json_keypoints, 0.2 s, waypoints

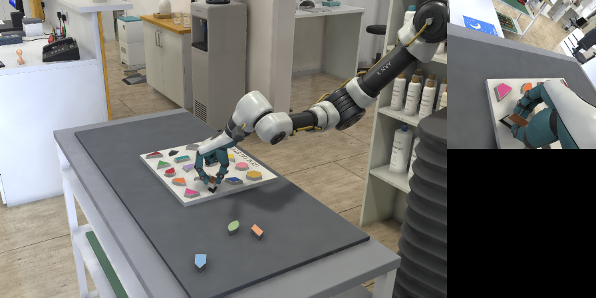R 442 -522 852, 0 0 -100, 55 -83 0, 13, tips 15 32 124, 24 61 125, 6 60 125, -10 43 56, -22 42 51. Base. Camera 1160 301 1426, -62 -67 -41, -74 68 0
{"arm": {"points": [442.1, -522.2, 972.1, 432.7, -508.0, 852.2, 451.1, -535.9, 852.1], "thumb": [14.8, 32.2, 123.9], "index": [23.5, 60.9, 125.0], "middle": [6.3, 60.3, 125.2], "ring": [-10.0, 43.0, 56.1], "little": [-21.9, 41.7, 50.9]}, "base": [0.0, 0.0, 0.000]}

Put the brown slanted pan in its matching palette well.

{"arm": {"points": [441.8, -522.4, 961.3, 436.1, -513.9, 841.4, 447.1, -530.6, 841.3], "thumb": [16.2, 44.8, 120.3], "index": [22.6, 54.4, 123.1], "middle": [5.9, 53.4, 122.2], "ring": [-10.2, 42.4, 56.0], "little": [-21.4, 41.3, 51.2]}}
